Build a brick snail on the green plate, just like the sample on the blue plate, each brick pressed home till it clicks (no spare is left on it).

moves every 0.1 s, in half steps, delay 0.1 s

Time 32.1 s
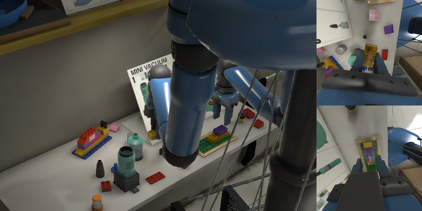C533 R568766636500600500566500425044e611716569 L509759601500600500544500410030e523714524

L506524503502494500500
L502512500
hold
hold
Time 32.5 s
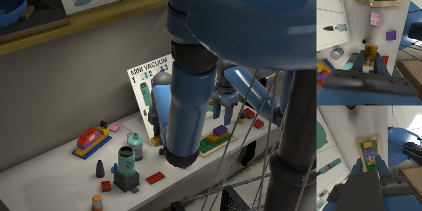C533 R568766636500600500566500425044e611716569 L511765602500600500549500413030e523714524

hold
B499498501
B498492505
B495483510
L502498502 B492475515
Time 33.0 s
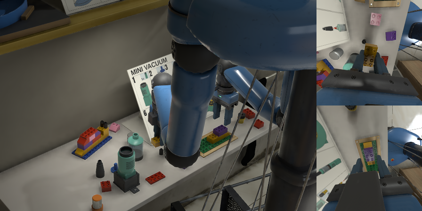C533 R568766636500600500566500425044e612716570 L511766602500600500549500413030e525714524

B490468519
B489462523
B488457526
B487456527
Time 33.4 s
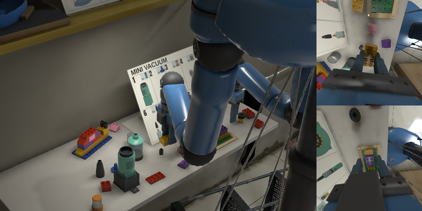C533 R575766642500600500570500429044e622716578 L520765604500600500554500416030e537714527

B488456527
B488457526
B489460525
B490465522
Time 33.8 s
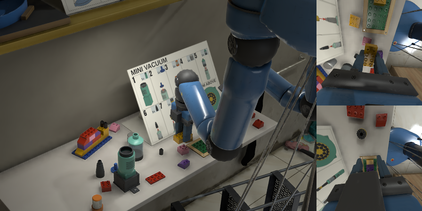C533 R584766650500600500576500435044e636716590 L532765608500600500561500421030e556714532

B491471518
B493478513
B496487508
B499495503
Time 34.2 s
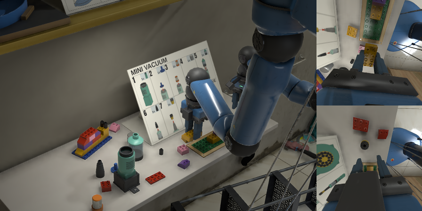C533 R589766657500600500580500440044e644716599 L540765612500600500565500424030e568714537

R496498496
hold
hold
hold
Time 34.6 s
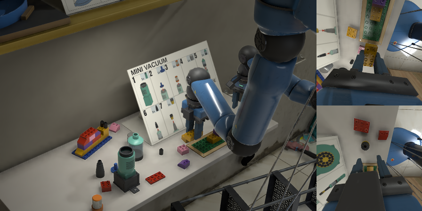C533 R589766657500600500580500440044e645716600 L540766612500600500566500425030e569714537

hold
hold
L500500500
hold
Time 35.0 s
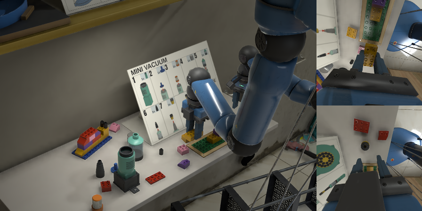C533 R590766657500600500580500440044e645716600 L540765612500600500566500425030e569714537

hold
R505500508500488500497 L509500507
R510502515500476500500 L520504518
R512502519500470500500 L536508532
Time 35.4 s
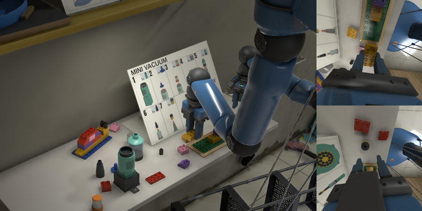C533 R590766657500600500582500443044e645716600 L541766612500600500566500425030e569714538

R515502523500468500500 L545514541
R515504523500466500500 L536526534
R512504521500466500500 L522536520
R512502521500466500500 L509530509
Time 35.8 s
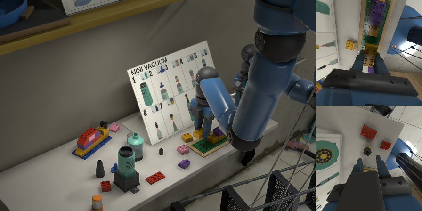C533 R593766662500600500594500465041e644716601 L549769620500600500566500425030e570713543

R513502523500464500500 L502520504
R513502523502464500500 L500512500
R514502521502466500500 L502508498
R514504521500466500500
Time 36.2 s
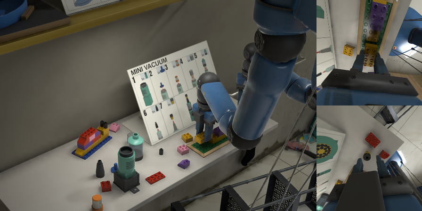C533 R596767667500600500600500491041e642716602 L550775621500600500566500425030e570712543

R512504521500466500500 L500500500
R512506521500466500500
R512508521500466498500
R512510521500466500500 L500500500
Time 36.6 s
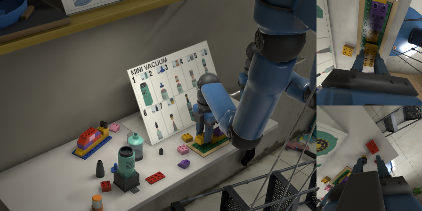C533 R599768671499600500598501518041e641716604 L551775621500600500566500425030e570713543

R512512519500466500500
R510516515502466500500
R507520509502468500500
R502520504500480500500
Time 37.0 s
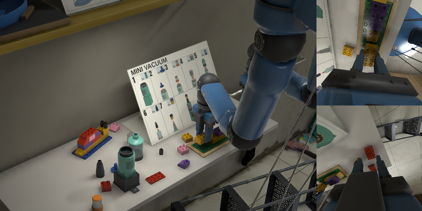C533 R601771676500600500590500543041e640716606 L551775621500600500566500425030e570713543

R500516500
R500510500
R500506500
hold
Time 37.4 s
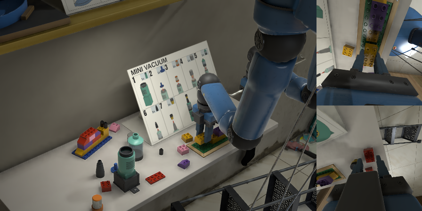C533 R602775676500600500586500551041e640716606 L551775621500600500566500425030e570713543

R500500500
hold
hold
R500524500 L500512500
R500546500 L502524502
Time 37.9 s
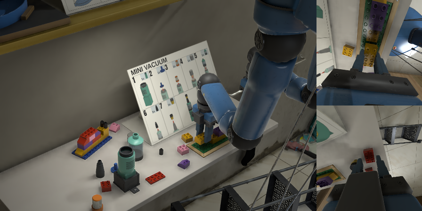C533 R602776676500600500586500551041e640716606 L551776621500600500566500425030e570713543

R500540500500498500500 L502522502
R500524502 L502516504
R500512500502500500500 L502512502
L502508500
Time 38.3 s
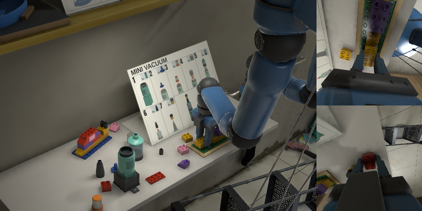C533 R602784676500600500586500552041e640716607 L551780621500600500566500425030e570712544

L500506500
R500498500 L500506500
L500504500
hold
hold
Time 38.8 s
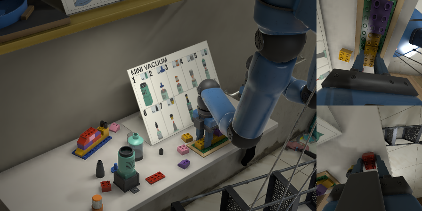C533 R602784676500600500586500551041e640716606 L551781621500600500566500425030e570712544

L500510500
L500518500
L500526500
L500532500
L500530500
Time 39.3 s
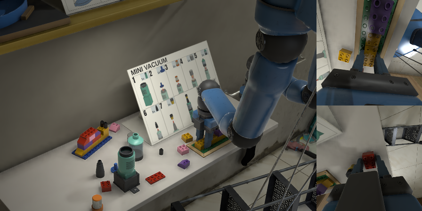C533 R602784676500600501586500551041e640716606 L551782621499600500566501425030e570712545

L500530498
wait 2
R496502504498500500477 L500516500500500500514
L500504500
R498500502 L500500500
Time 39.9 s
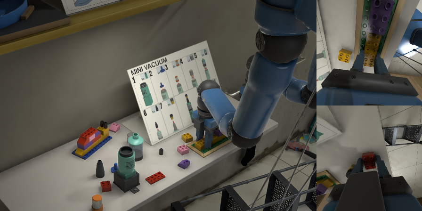C533 R602784676500600500586500551041e640716607 L551782621500600500566500425030e570712545

hold
L502496498
hold
hold
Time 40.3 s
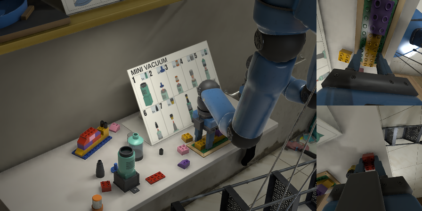C533 R602784676500600500586500551030e640716607 L551782622500600500566500425044e570712545

hold
hold
hold
L500500500
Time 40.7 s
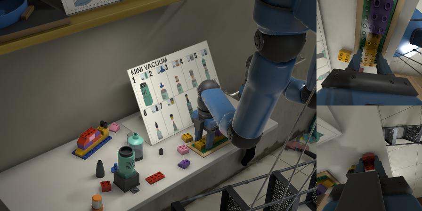C533 R601784676500600500586500551030e640716607 L551782621500600500566500425044e570712544

hold
hold
R500486500 L500488500
R500470500500504500500 L500476500502500500500
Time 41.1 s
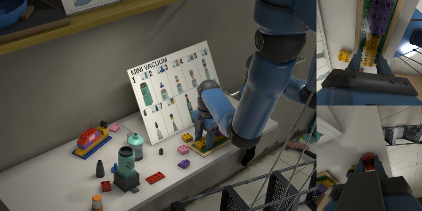C533 R602784676500600500586500551030e640716607 L551782621500600500566500425044e570712544

R496452496500518500500 L501468494515500504500
R489436493500530500500 L503466488527500509500
R478434486500534500500 L506468479533500510500
R463442478500536500500 L507472473533500508500
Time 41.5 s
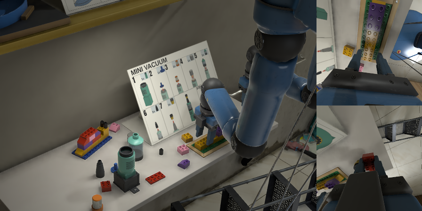C533 R600772675500600500593500537030e640716606 L552775620496599514565514426044e572714536

R451458473500536500500 L507476471533500508500
R442472470498536500500 L507478471533500510500
R438486467498538500500 L507478471533500508500
R438494463500538500500 L509478469533500508500
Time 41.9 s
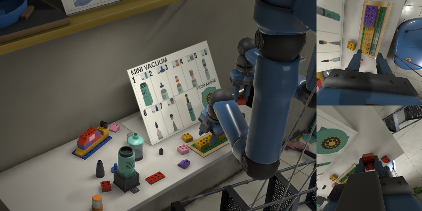C533 R588763669500600500600500510030e638716608 L553769613489592539564536432044e577716515

R439498458500536500500 L508480467533500508500
R443500454500536502500 L509480469533500506500
R448500447498536502500 L508484477527500505500
R454500445498536502500 L504488485517500504500
